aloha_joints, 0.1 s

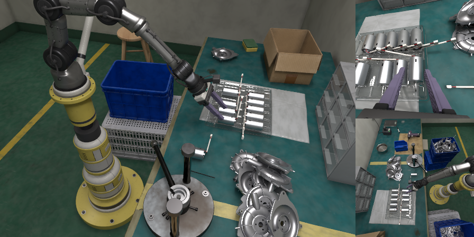R joints -5 11 71 54 57 5 138, 596 67 68, 65 12 -75, -7 -97 -22, 44. Camera 613 -673 732, -18 69 -70, 97 26 0
[-0.084, 0.189, 1.245, 0.947, 1.002, 0.083, 2.404, 0.55]

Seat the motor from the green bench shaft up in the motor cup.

[-0.070, 0.061, 1.287, 1.030, 0.982, -0.004, 2.372, 0.72]
